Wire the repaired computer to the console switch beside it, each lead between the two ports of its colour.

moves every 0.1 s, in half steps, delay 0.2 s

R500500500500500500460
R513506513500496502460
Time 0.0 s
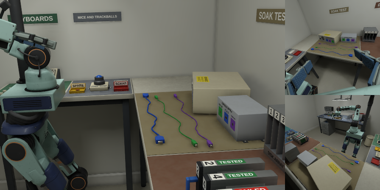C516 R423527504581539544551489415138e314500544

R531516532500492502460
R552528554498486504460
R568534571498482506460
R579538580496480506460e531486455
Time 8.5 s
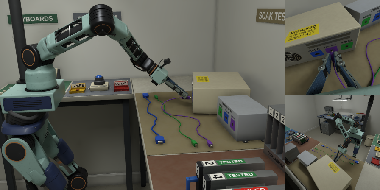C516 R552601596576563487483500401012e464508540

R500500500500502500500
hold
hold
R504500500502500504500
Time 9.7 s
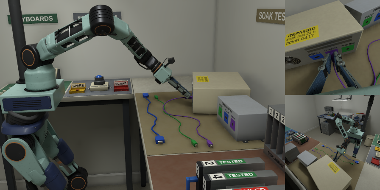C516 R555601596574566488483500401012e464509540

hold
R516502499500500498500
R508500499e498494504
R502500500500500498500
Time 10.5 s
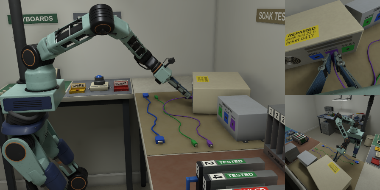C516 R555601596574566488483500401012e464508540

hold
R498500500500500500540
hold
hold
hold
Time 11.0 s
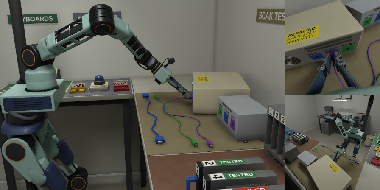C516 R555601596574566488483500401022e464508540

hold
hold
R490490501500502500500
R474470502500506500500
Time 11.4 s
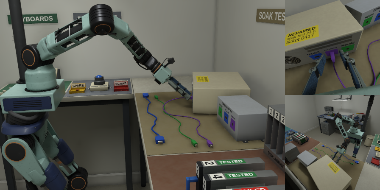C516 R555601596574566488483500401052e464508540

R461452485500516500500
R452444454500532498500
R456456423498542498500e476458502
R468478402498546498500e482472497
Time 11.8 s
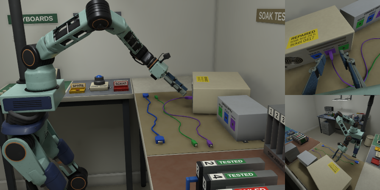C516 R547592592572566479471501404052e460501540

R481494389498548500500e489490491
R487502383498548500500e495502486
R495504384498548498500e501510486
R507506385498548498500e507518489
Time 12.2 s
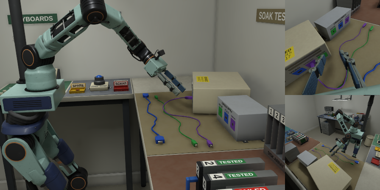C516 R542589569561565455441500419052e457497538

R521508388498546498500e515532491
R533510391498544498500e522556480
R538512393498542500500e527564484
R538514395498542500500e528556500
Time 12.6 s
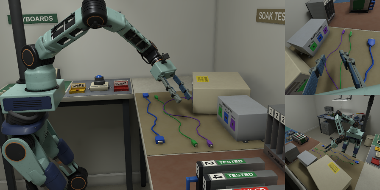C516 R545590545543564436417501445052e459505535

R540514394496542498500
R540520398496538498500
R536524403496536498500
R531528415498530498500
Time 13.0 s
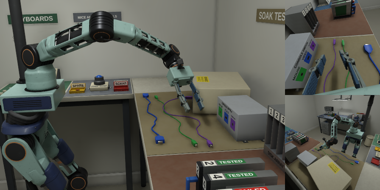C516 R553594522520563425404499473052e466518536

R525526438498518498500
R519524456498510498500
R512516477498504496500
R506508494
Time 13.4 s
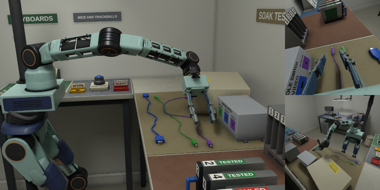C516 R558600507507562422400499491052e471531541

hold
R500500500
hold
R501504492500500500477
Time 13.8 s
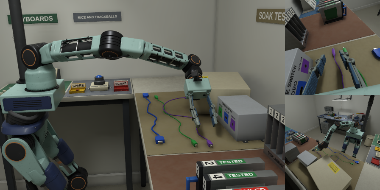C516 R559601506507562422400500491052e471532541

R502512478
R503522464500502502500
R503530458e502520500
R503532462
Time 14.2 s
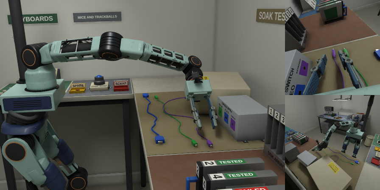C516 R559604501506562422400500492032e472535540

R501532468
R500528478
R501522488
R500514494e504504506
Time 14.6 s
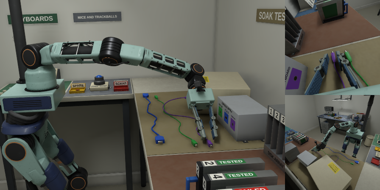C516 R559610494506562422400499492029e472540539

R500506498
hold
hold
hold
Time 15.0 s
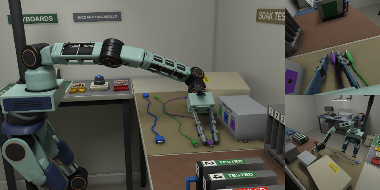C516 R559612494506562421400500492029e472540540

R500500500500500500471
hold
hold
hold
hold
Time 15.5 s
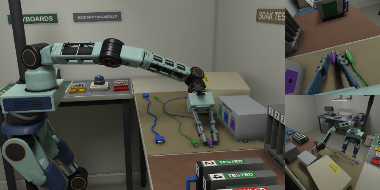C516 R559612494506562421400500492014e472540540

hold
hold
hold
R502498500500494500500
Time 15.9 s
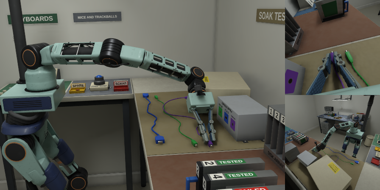C516 R559612494506562421400500492012e472540540

R504494502500482500500
R504488502500468500500
R504484502500456500500
R504482504502448500500
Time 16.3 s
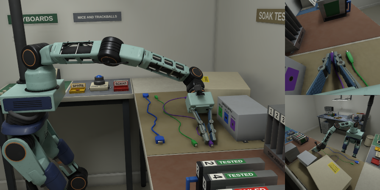C516 R560611494514561422402500482012e469534534

R504482506502446500500e445430436
R507482507502446500500e443438444
R507484509502446502500e444450450
R509486511500446502500e442460452
